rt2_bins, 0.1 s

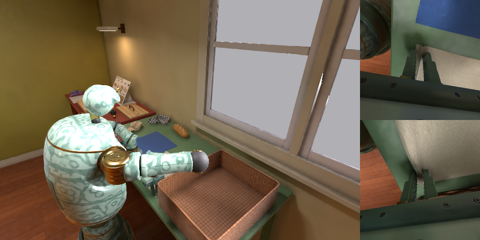R 279 -151 14, 1 -12 -99, 100 0 1, 14. L 283 105 14, 1 -6 -100, 100 -1 1, 14. Base. Camera -99 -850 819, 56 71 -43, 79 -62 0

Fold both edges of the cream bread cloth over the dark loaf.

0 129 128 128 128 127 128 229 129 128 128 128 128 128 226 128 128 128
